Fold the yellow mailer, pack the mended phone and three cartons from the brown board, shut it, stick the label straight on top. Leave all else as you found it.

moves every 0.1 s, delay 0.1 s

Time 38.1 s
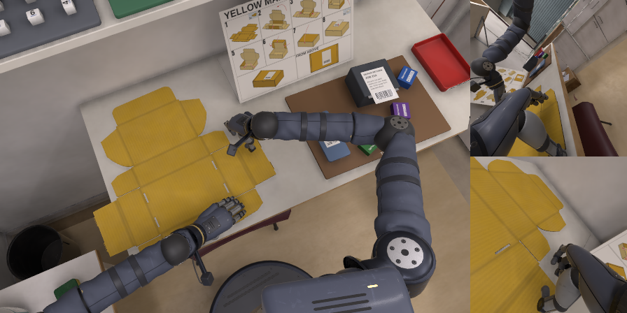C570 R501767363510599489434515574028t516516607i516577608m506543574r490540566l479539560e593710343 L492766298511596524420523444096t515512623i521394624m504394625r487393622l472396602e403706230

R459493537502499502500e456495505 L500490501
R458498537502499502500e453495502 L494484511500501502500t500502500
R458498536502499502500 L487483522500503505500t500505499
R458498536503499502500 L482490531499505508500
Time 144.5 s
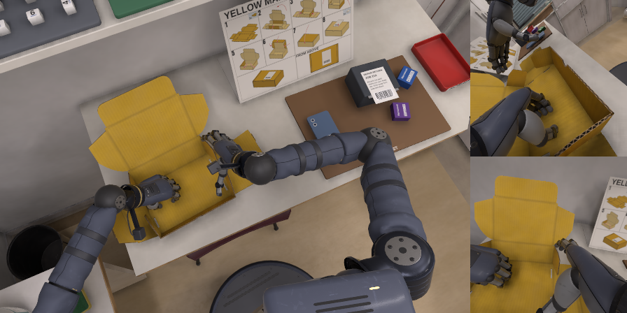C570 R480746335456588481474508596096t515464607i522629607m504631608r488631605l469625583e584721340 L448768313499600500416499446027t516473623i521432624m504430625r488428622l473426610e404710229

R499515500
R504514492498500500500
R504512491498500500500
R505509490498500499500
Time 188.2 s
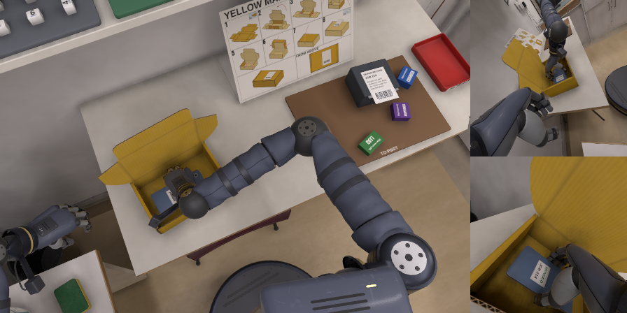C570 R458768321500600500446500584068t516504625i521588625m504588625r488587621l472585609e541702337 L404730284501600500433501425031t515476624i521430626m504431625r487430622l472428609e400694192

hold
R500500500500500500500
hold
hold
hold
R500499500500500500500t499523498m500493499
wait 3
R500500500t499521499i500489500
Rt500509500i500495500m500497500r500499500
Rt500499500i500501500m500501500r500501500
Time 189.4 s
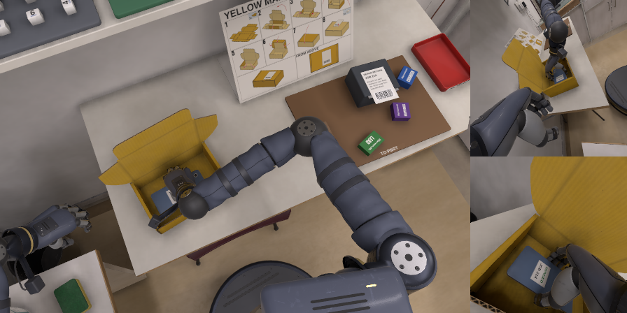C570 R457768321500600501446499584069t516504625i521588625m504588625r488587621l472585609e541702337 L404730284501600500433501425031t515476624i521430626m504431625r487430622l472428609e400694192

Rt500498500i500502500m500502500r500502500l500502500
Rt500498500i500503500m500503500r500503500l501501500
Rt500497500i500504500m500504500r500504500l500505500
Rt500496500i500505500m500506500r500507500l500510498
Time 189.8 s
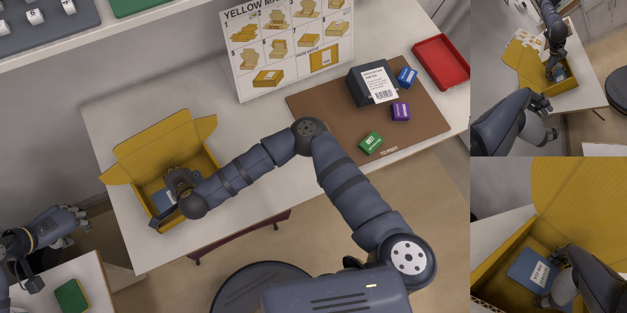C570 R457768321500600501446499584074t516501625i521591625m504590625r488590621l472586609e541702337 L404730284501600500433501425031t515476624i521430626m504431625r487430622l472428609e400694192

Rt500497500i500504500l500510497
hold
R501497500t499500500
R501494500499500500500
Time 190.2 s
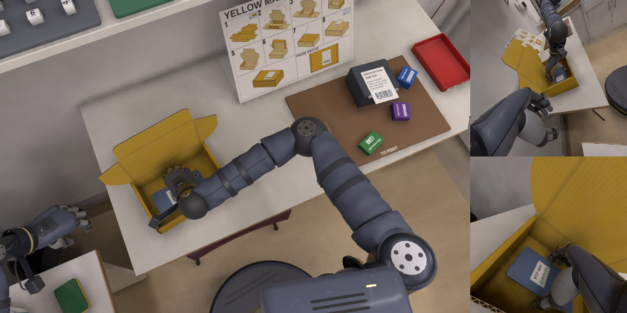C570 R457768321500600500446499584083t516498625i521595626m504596625r488596621l472597606e541702337 L404730284501600500433501425031t515476624i521430626m504431625r487430622l472428609e400694192

R501485500
R501476499
R500469499
R500465500e499478502
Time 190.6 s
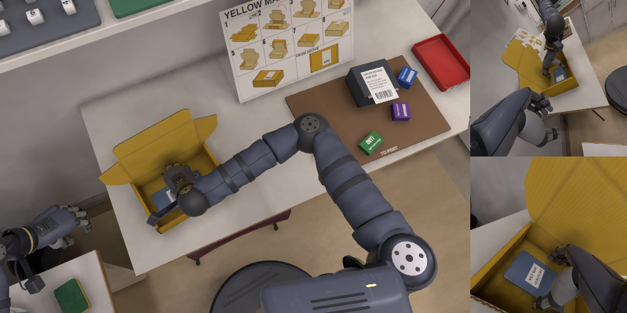C570 R458760321499600500446500584082t515498624i521595626m504596625r488596621l472597606e542699338 L404730284501600500433501425031t515476624i521430626m504431625r487430622l472428609e400694192

R500464500
R501465501
R516473507
R536484517500499499500
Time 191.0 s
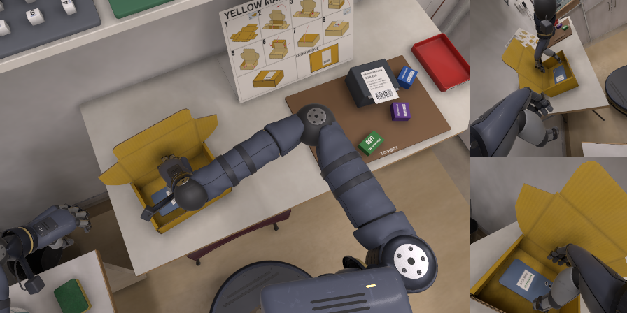C570 R458744321499600500446500584082t515498624i521595626m504596625r488596621l472597606e543691339 L404730284501600500433501425031t515476624i521430626m504431625r487430622l472428609e400694192

R549491524e551493517
R552492525500499500500e557492514
R551492524e559494510
R550492523500499500500e561495505
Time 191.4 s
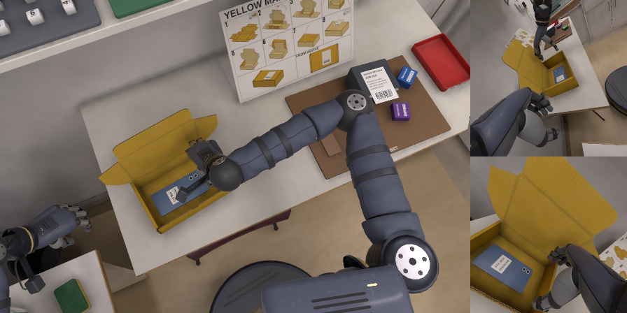C570 R479740331499600500445500584082t515498624i521595626m504596625r488596621l472597606e563687346 L404730284501600500433501425031t515476624i521430626m504431625r487430622l472428609e400694192

R550492522e561496500
R552494520499499499500e563498495
R553495518499498499500e562496489
R554496514500498500500
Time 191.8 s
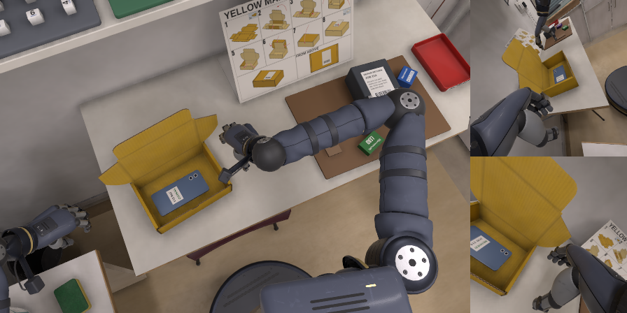C570 R502737341500600500444500583082t515498624i521595626m504596625r488596621l472597606e590686346 L404730284501600500433501425031t515476624i521430626m504431625r487430622l472428609e400694192

R555497511500498500500
R555499510500497499500
R555499509500497499500
R556498509500498500500
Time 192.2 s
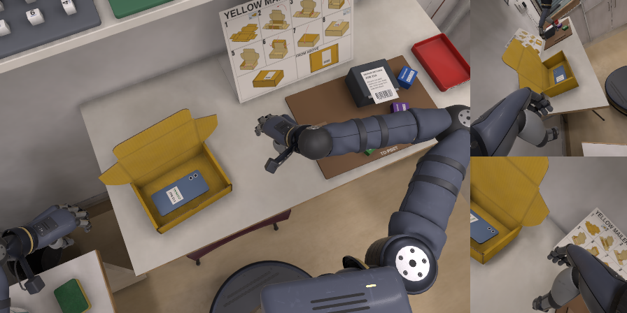C570 R526736346500600500440500580082t515498624i521595626m504596625r488596621l472597606e618686337 L404730284501600500433501425031t515476624i521430626m504431625r487430622l472428609e400694192

R556499509500498500500
R555499509500497500500
R555498510
R556498510500498499500
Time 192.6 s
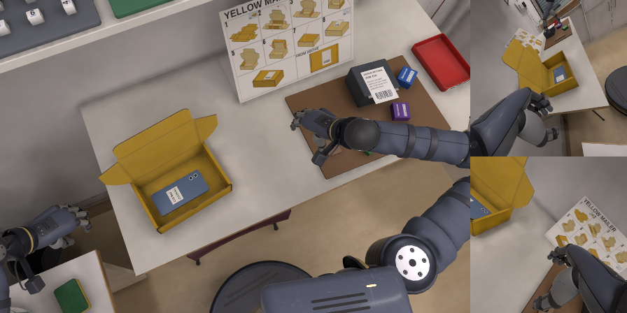C570 R550735351499600500437499578082t515498624i521595626m504596625r488596621l472597606e643688316 L404730284501600500433501425031t515476624i521430626m504431625r487430622l472428609e400694192

R556499509499497499500
R555499509499497500500e521505451 Le500500501
R555499510500498500500e515507456
R555499510500497500500e512506460
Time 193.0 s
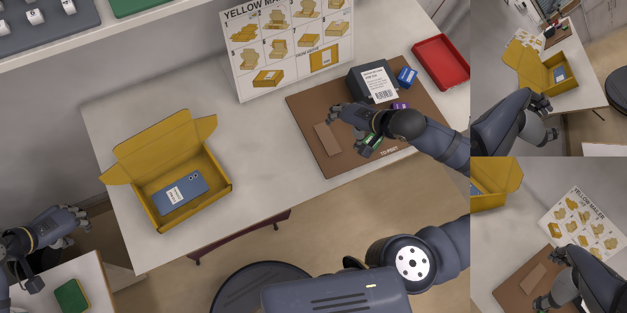C570 R575735355499600499435500576082t515498624i521595626m504596625r488596621l472597606e656689293 L404730284501600500433501425031t515476624i521430626m504431625r487430622l472428609e400694192

R555500509500497499500e507504468
R554502509500498499500e505504473
R540515507500498499500e503502482
R521531504e501501492
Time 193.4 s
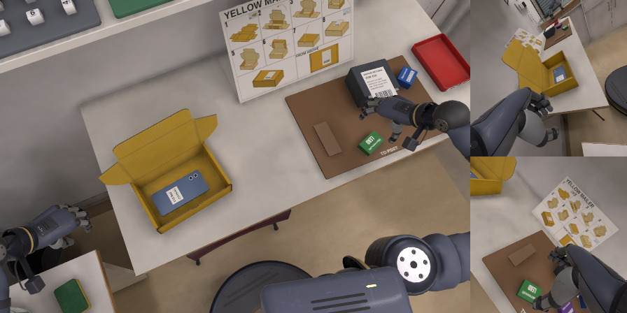C570 R598735359499600500432500573082t515498624i521595626m504596625r488596621l472597606e659692278 L404730284501600500433501425031t515476624i521430626m504431625r487430622l472428609e400694192

R507527502
R501512501
hold
R500499499
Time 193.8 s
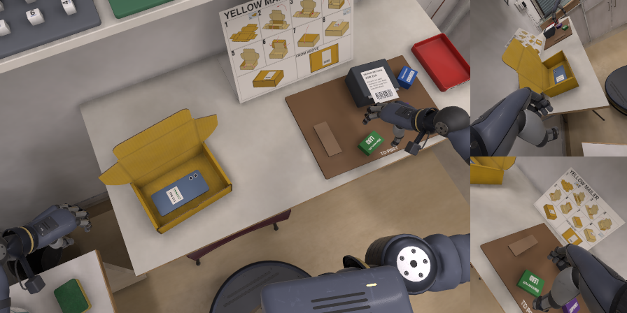C570 R601744360500600499431500573082t515498624i521595626m504596625r488596621l472597606e660692276 L404730284501600500433501425031t515476624i521430626m504431625r487430622l472428609e400694192

hold
hold
R500515500t500504500i500496500m500495500r500494500l500496502
R500528500
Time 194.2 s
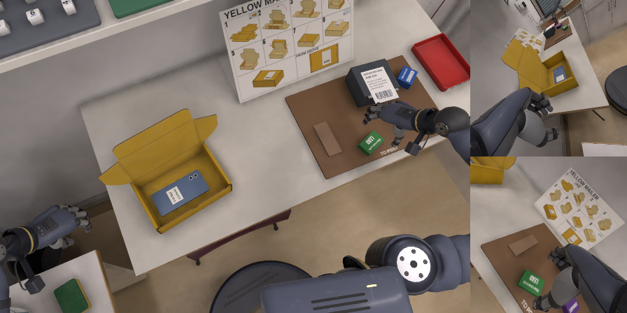C570 R601745360500600500431500573082t515498624i521595626m504596625r488596621l472597606e660692276 L404730284501600500433501425031t515476624i521430626m504431625r487430622l472428609e400694192

R501531500t500504500i500496500m500495500r500494500l500496502
R501529500t500504500i500496500m500497500l500497501
R500526500t500508500i500496500e500502503
R500522500t500502500i500498500
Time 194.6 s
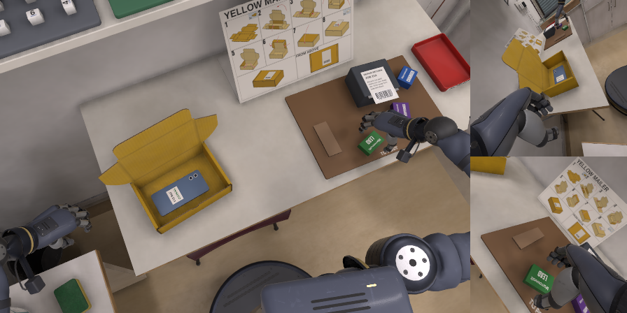C570 R602758360500600499431501573071t515503625i521589626m504590625r488589621l473590609e660691278 L404730284501600500433501425031t515476624i521430626m504431625r487430622l472428609e400694192

R500517500t500508500i500496500m500497500
R500513499500501500500t500498500i500501500m500499500
R500507500i500501500
R500502500m500501500
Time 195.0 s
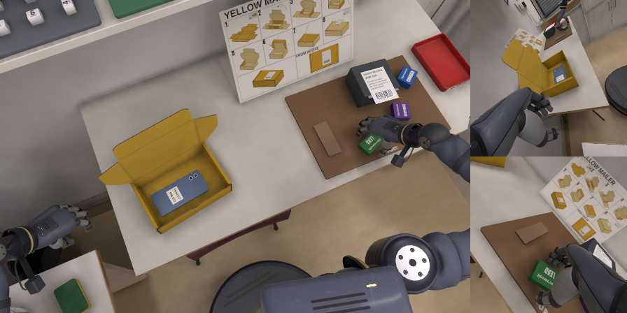C570 R602765360500600499432501573064t515508625i521587626m504588625r488589621l473589609e659691280 L404730284501600500433501425031t515476624i521430626m504431625r487430622l472428609e400694192

hold
hold
Rt500504500i500496500m500495500r500495500l500497500
Rl500497500
Rt500504500i500495500m500495500r500495500l499498500
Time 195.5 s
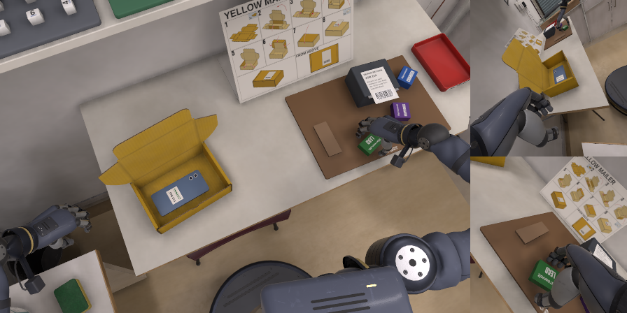C570 R602766360500600500432500573064t515507625i521586626m504586625r488587621l473586610e659691280 L404730284501600500433501425031t515476624i521430626m504431625r487430622l472428609e400694192

Rt500504500i500495500m500495500r500495500l499502499
Rt500504500i500495500m500495500r500495500l499503498
Rt500504500i500495500m500495500r500495500l499506498
Rt500504500i500495500m500495500r500495500l499508498
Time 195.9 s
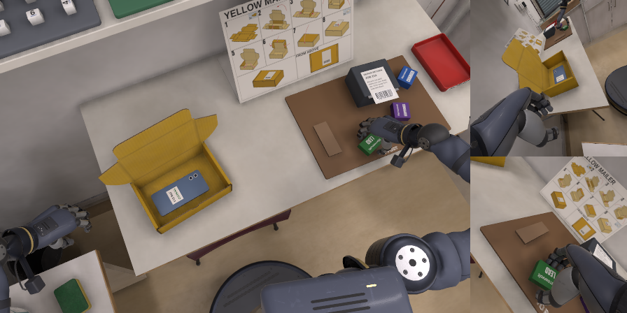C570 R602766360500600500432500573053t515512625i521580626m504580626r488580621l473582611e659691280 L404730284501600500433501425031t515476624i521430626m504431625r487430622l472428609e400694192

Rt500504500i500495500m500495500r500495500l499508498
Rt500504500i500495500m500495500r500495500
Rt500504500i500494500m500495500r500495500
Rt500504500i500495500m500494500r500495500
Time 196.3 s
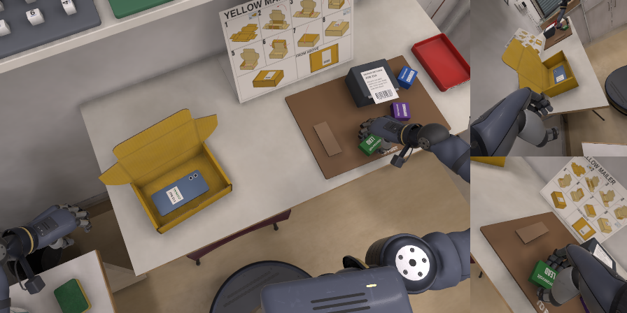C570 R602766360500600500432500573043t515516625i521574626m504574626r488574621l472590609e659691280 L404730284501600500433501425031t515476624i521430626m504431625r487430622l472428609e400694192

Rt500500499i500497500m500499500r500495500
Rt500509499i500497499m500499499r500495500
Rt501518497i500493498m500497498r500499500
Rt501525495i500490497m500495498r500498500l500499500
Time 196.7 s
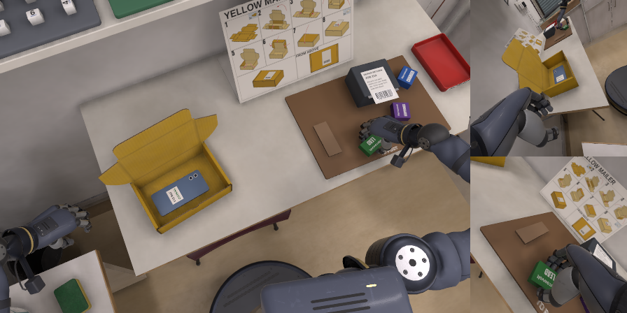C570 R602766360500600500432500573040t516516624i521572625m504572625r488570622l472590609e659691280 L404730284501600500433501425031t515476624i521430626m504431625r487430622l472428609e400694192

Rt501523495r500497499
Ri499488497m500493498
Rt500521495l500498500
hold
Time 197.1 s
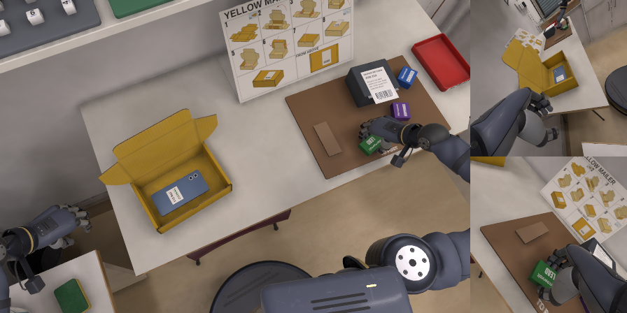C570 R602766360500600500432500573038t516518624i521572625m504572625r488571622l472589609e659691280 L404730284501600500433501425031t515476624i521430626m504431625r487430622l472428609e400694192

Ri500488498
Rl500498500
R500495500
R500487500
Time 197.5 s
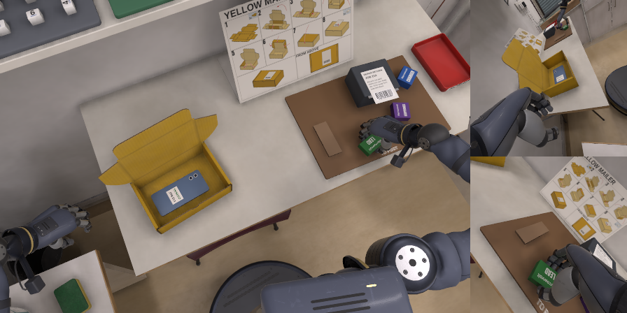C570 R602765360500600499432501573038t516518624i521572625m504572625r487571622l473586609e659691280 L404730284501600500433501425031t515476624i521430626m504431625r487430622l472428609e400694192

R500477500t499521495l500498500
R499466499
R496459499e501504492
R491457499
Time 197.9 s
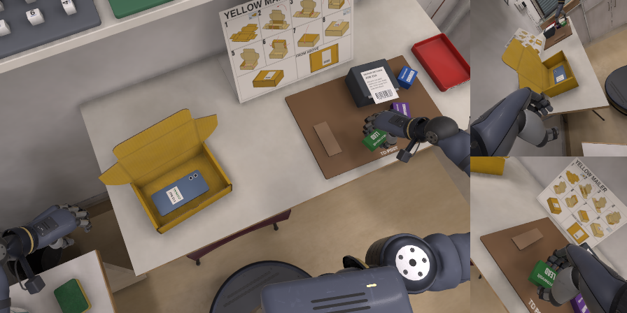C570 R601753360500600500432500573038t516518624i521572625m504572625r487571622l473584609e660691277 L404730284501600500433501425031t515476624i521430626m504431625r487430622l472428609e400694192

R478463497l500499500
R461474493500501500500
R449483492500502500500
R445487491500503500500
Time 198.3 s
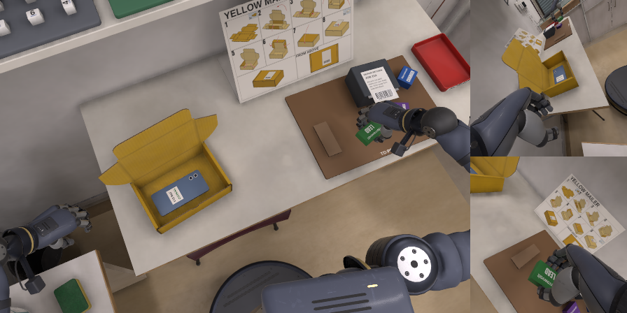C570 R589739357500600500433500574038t516518624i521572625m504572625r487571622l472583609e659691280 L404730284501600500433501425031t515476624i521430626m504431625r487430622l472428609e400694192

R445491491l500499500e489499539
R445495491500502501500
R445498491500503501500
R445500491499503501500
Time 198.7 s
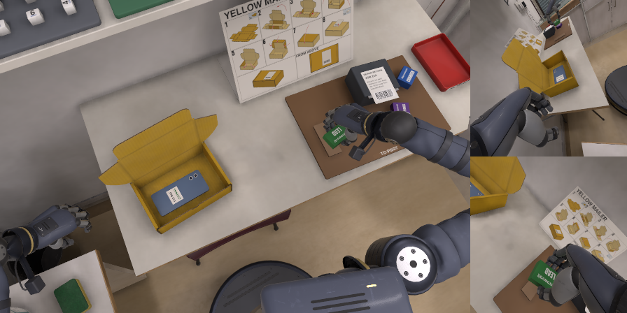C570 R565736353500600500436500577038t516518624i521572625m504572625r487571622l472582609e654689297 L404730284501600500433501425031t515476624i521430626m504431625r487430622l472428609e400694192

R444500491500503500500t499521495l500499500
R444500490500503500500
R444499490e452494551
R445499491500502500500e446493548
